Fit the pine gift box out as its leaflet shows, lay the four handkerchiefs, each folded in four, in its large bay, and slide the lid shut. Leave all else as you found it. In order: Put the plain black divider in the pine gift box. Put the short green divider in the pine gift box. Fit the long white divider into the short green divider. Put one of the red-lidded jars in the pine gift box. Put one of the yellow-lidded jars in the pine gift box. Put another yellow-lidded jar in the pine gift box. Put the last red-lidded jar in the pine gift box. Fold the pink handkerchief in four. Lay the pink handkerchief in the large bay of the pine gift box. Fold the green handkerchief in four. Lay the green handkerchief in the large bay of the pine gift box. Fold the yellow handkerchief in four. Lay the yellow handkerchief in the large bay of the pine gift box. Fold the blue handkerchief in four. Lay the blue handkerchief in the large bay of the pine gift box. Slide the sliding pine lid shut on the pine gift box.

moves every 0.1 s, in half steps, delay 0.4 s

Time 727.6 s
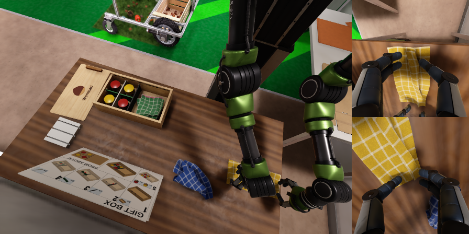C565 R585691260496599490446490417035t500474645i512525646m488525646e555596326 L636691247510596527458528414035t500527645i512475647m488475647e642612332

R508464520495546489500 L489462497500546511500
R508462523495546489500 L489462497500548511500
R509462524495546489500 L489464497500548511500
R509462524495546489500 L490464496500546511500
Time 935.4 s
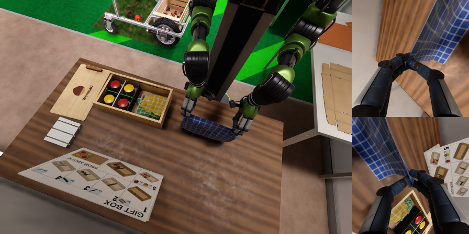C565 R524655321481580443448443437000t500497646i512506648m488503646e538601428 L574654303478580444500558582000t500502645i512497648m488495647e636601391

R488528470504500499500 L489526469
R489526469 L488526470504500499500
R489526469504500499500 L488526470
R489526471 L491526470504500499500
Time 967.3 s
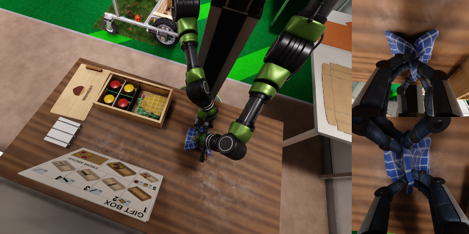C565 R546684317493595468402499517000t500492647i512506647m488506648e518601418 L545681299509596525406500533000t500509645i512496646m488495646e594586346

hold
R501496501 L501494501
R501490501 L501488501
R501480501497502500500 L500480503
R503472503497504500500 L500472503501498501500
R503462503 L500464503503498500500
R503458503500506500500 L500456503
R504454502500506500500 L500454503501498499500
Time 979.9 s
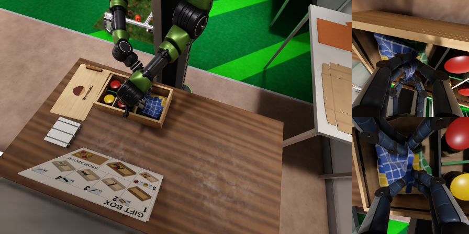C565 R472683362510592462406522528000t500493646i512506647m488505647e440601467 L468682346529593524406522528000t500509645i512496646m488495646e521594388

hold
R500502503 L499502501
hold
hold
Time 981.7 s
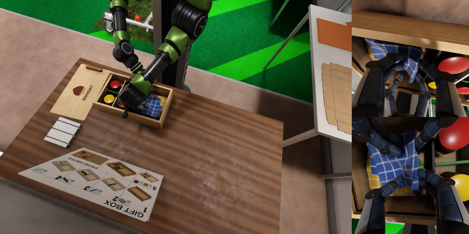C565 R469686363503593463405514528024t500479645i512519647m488520647e440601466 L465685346522594526405514528023t500521645i512481647m488480647e520593387

hold
hold
hold
R500498503501500501500i500501500m500501500 L499498501i500499500m500499500
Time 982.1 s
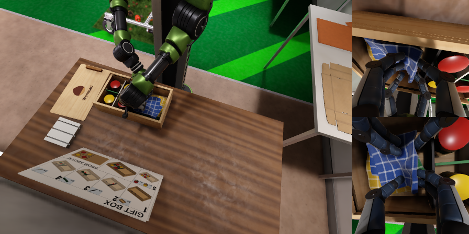C565 R470685363501593464405512528023t500479645i512519647m488519647e440601466 L465684346520594526405513529023t500521645i512481647m488481647e521593387

R498496504 L499498501500502503500
R497494506501500504500 L496494501
R496490507500500506500 L493492501501500504500
R494488508501500507500 L490488501501500507500
R491486508503502509500 L490486501503500509500
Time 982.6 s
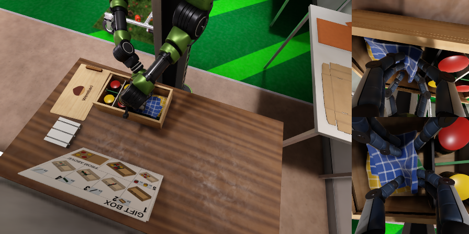C565 R469685363501593464405512528023t500479645i512519647m488519647e440601466 L465684346520594527405512528023t500521645i512481647m488481647e521593387

R488484508503502509500 L489484503
R487482507501500507500 L487482504501500507500
R486482508501500507500 L484480507
R486480508 L484478507501500507500
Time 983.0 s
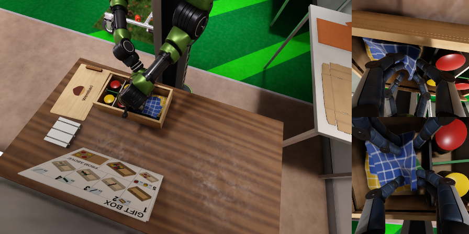C565 R469684364499594465405509528024t500479645i512520647m488520647e439601467 L464683346518595527405510528023t500521645i512480647m488480647e521593387

R487474507501500504500 L486472505
R489466505501500504500 L489468505503500506500
R490460504503500506500 L490460504501500504500
R493458504 L493458504501500504500
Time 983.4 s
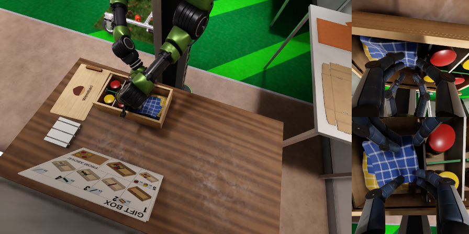C565 R466681365495594466404505529024t500479645i512520647m488520647e439600469 L462681347514595528404506529023t500521645i512480647m488480647e521594388

R494458503501500504500 L496458504501500504500
R497464503501500504500 L498464504
R499472501 L500472503
R500480503 L499480501501500501500
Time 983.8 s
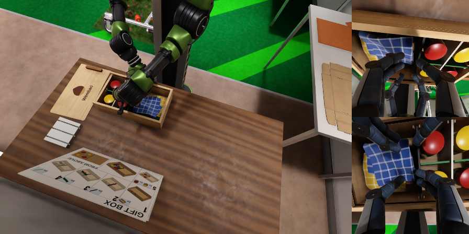C565 R464676366492594467404502529024t500479645i512520647m488520647e439600471 L459676347511595529404502529023t500521645i512480647m488480647e522594389

L499488501
hold
hold
hold
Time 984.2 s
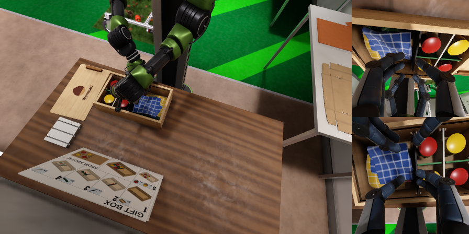C565 R463670366490594468404500529024t500479645i512520647m488520647e439600473 L458670348509595529404501529023t500521645i512480647m488480647e524595391

hold
B494494500
B485484501
B475473501
B467465501
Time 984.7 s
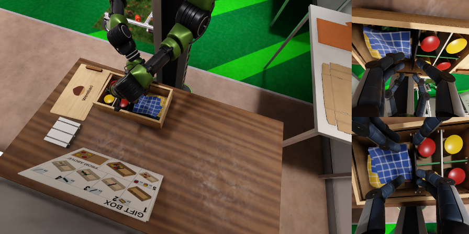C565 R463669366490594468404500529024t500479645i512520647m488520647e439600473 L458668348509595530404500529023t500521645i512480647m488480647e524595391

R493496513 B461459501
B460457502
B462459502
B467465501
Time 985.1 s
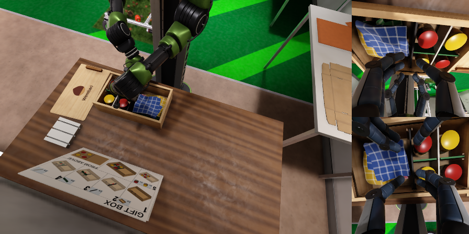C565 R460669372490594468404499529024t500479645i512520647m488520647e435599481 L455669354508595531404499528023t500521645i512480647m488480647e520595398

B475474501
B486485500
hold
hold
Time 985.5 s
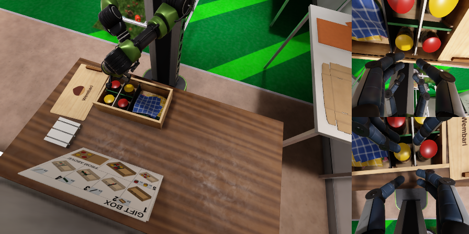C565 R448669396490594467404500528024t500479645i512520647m488520647e424600502 L443668378509595529404500528023t500521645i512480647m488480647e509595420

hold
hold
hold
hold
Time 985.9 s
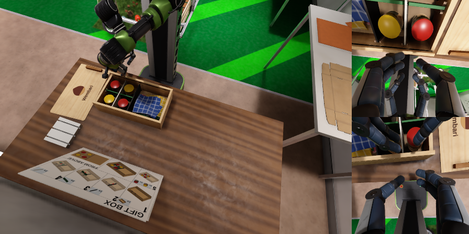C565 R444669405490594467404500528024t500479645i512520647m488520647e419600511 L439668387509595530404500528023t500521645i512480647m488480647e505595429

hold
hold
hold
hold
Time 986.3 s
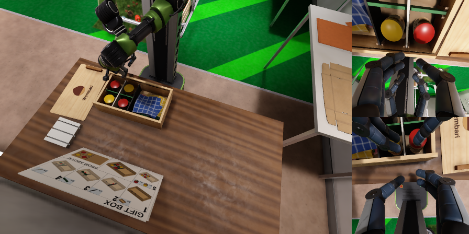C565 R444669403490594468404500528024t500479645i512520647m488520647e419600510 L440668385509595530404500528023t500521645i512480647m488480647e505595429

hold
hold
hold
R496498504500504500500t500494500i500506500m500506500 L503498503
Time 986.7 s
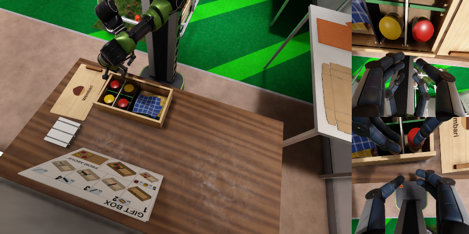C565 R444669404490594468404500528024t500479645i512520647m488520647e419600511 L439668386509595530404500528023t500521645i512480647m488480647e505595429

R489500503500508497500 L506496500499500501500
R476500504503518494500 L511494497496500501500
R464500506503526492500 L516492496493500501500
R453500509504534490500t500499500 L520492498493500501500
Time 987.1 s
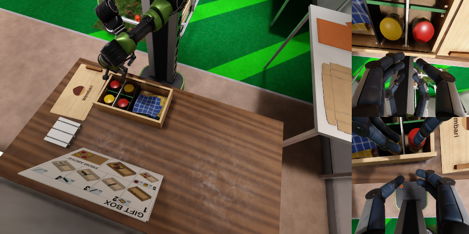C565 R444669404490594468404500528024t500479645i512520647m488520647e419600511 L439668386509595530404500528023t500521645i512480647m488480647e505595429

R446500513506540489500i500501500 L523490498491500503500
R440500513507544487500 L524488496491502503500
R439500511507546487500 L526488495490502501500
R438502510507546487500 L526488495490500501500
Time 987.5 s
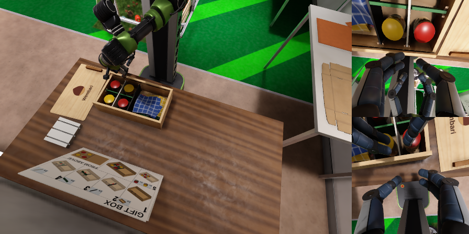C565 R441669404490595470407502536035t500474645i512525647m488526647e420599512 L440668385508596528404500528023t500521645i512480647m488480647e506596430

R437502513506546489500 L526490495490500501500
R437502513506546489500 L526490495491500503500
R437502513506546489500 L526490495491502503500
R437502513507546487500 L526490495491502503500
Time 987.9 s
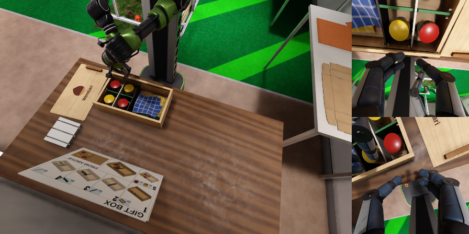C565 R431669406491597476418507557036t500473645i512526647m488526647e422599514 L444666384507597523404500529023t500521645i512480647m488480647e509597433

R437504513507546487500 L526490495489500503500
R439510514507546490500 L528490495489500503500
R439516514507546490500 L531492495489500503500
R442522517507546493500 L536492494490500504500
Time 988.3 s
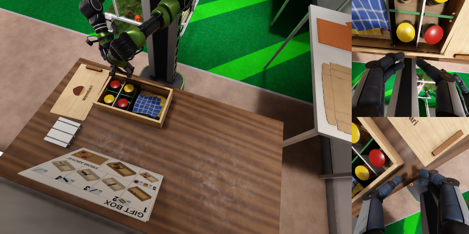C565 R421670408492598482437510577036t500473645i512526647m488526647e425598516 L448664383506598518404500529023t500521645i512480647m488480647e513599437

R442526517509546495500 L538494494491500503500
R443530518509546495500 L540494492490500504500
R442532520509548495500 L540496492490500504500
R442532520509548495500 L538496491489500503500
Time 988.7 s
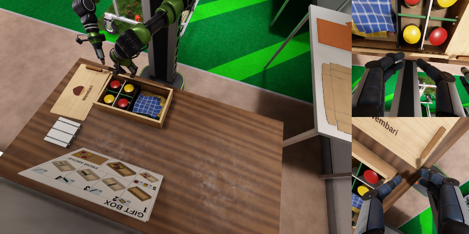C565 R410672410495599487460510591036t500473645i512526647m488526647e428599514 L452663381504599512404501529023t500521645i512480647m488480647e516600440

R443532518509546495500 L537496492490500501500
R449532516507544496500 L534496495491500503500
R456534514507540496500 L531496495491500503500
R469534511504532499500 L528498495
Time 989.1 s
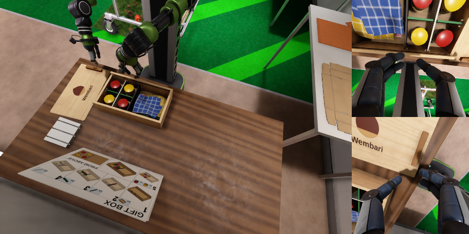C565 R401676413497600493486506599036t500473645i512526647m488526647e430599512 L459662380502600507404500529023t500521645i512480647m488480647e520601444

R479534509503522500500 L524498494
R489534505501514501500 L520498495
R493532504501510501500 L514498498
R497524503 L510498499
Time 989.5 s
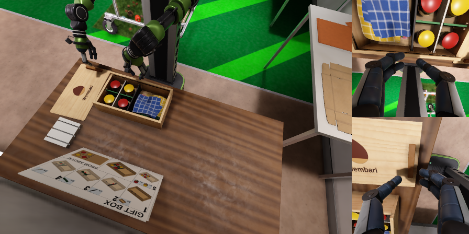C565 R392682416500600498512502599036t500473645i512526647m488526647e430600508 L464662379500600502404500529023t500521645i512480647m488480647e522601448

R499516501500504500500
L504500502
hold
hold
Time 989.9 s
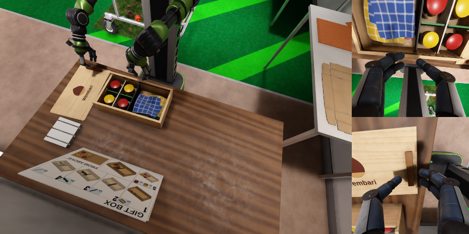C565 R389688417500600500522500597036t500473645i512526647m488526647e429600506 L468661377500600500404500529023t500521645i512480647m488480647e523601449

hold
R501504501t500505500i500495500m500495500
R501510501
R501516501t500502500i500498500m500498500
